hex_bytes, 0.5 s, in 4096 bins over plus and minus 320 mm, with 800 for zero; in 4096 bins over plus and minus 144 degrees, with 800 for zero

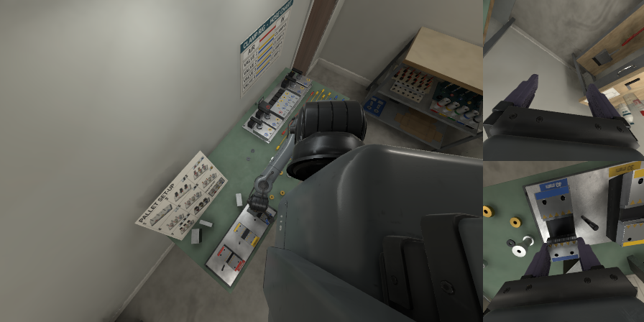R 72 890 80, 0 100 0, -59 0 -81, 51. L -247 693 -442, -39 91 -15, -3 -18 -98, 94. Base. Head -80 69. Camera 998, 0 93 36, 100 0 0

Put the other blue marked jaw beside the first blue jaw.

8008018408008008008E8800800800800800800000800800800800800
